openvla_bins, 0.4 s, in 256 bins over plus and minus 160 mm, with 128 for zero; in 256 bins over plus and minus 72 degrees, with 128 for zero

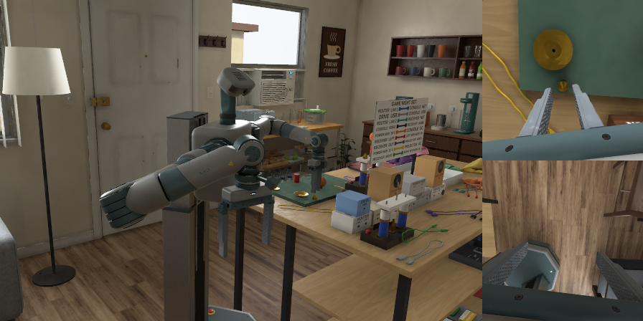R 12 226 1069, -3 97 24, -82 11 -56, 128. L 385 150 2083, -3 97 25, 60 -18 78, 38. Base. Camera 712, 3 -97 -24

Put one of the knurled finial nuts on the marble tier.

128 128 128 128 128 128 255 128 152 135 128 128 128 75 128 128 128
